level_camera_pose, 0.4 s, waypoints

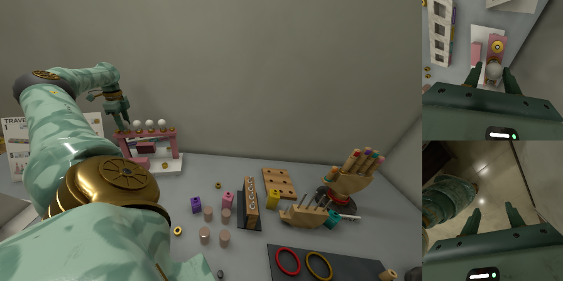R 416 421 -273, -1 100 0, 89 1 -46, 54. L -394 324 608, 1 100 -1, -1 1 100, 46. Base. Head 58 34. Camera 564, 0 56 83, 100 0 0
R604605182499600500589501454054 L402581402501600499499501600046 B500500500 E500500

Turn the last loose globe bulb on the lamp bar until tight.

L402581402501600499493501600046 E499500
